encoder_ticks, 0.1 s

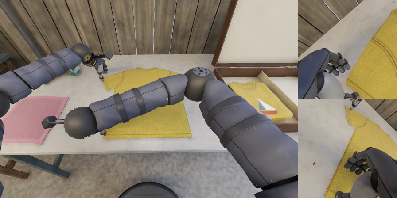R joints 86 -12 -95 102 51 -101 111, 381 171 42, 0 0 -100, 100 2 0, 52, tips 15 13 124, 21 80 125, 4 80 125, -12 81 122, -27 83 109. L joints 81 41 -82 75 59 -61 41, 702 258 43, 0 0 -100, -100 -2 0, 52, tips 15 -14 124, 21 -80 125, 4 -81 125, -12 -81 122, -28 -83 110. Torso joints 560. Base. Head 0 49. Camera 128 0 489, 66 0 -75, 0 -100 0
3024,1911,969,3212,2626,897,3307,52,15,13,124,21,80,125,4,80,125,-12,81,122,-27,83,109,2964,2514,1118,2905,2721,1358,2518,52,15,-14,124,21,-80,125,4,-81,125,-12,-81,122,-28,-83,110,560,0,0,2048,2047,2602

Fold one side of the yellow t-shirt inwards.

3023,1913,967,3212,2624,899,3307,52,15,13,124,21,81,125,4,80,125,-12,81,122,-27,83,109,2963,2513,1117,2907,2719,1358,2522,52,15,-14,124,21,-81,125,4,-81,125,-12,-81,122,-27,-83,110,560,0,0,2048,2047,2602
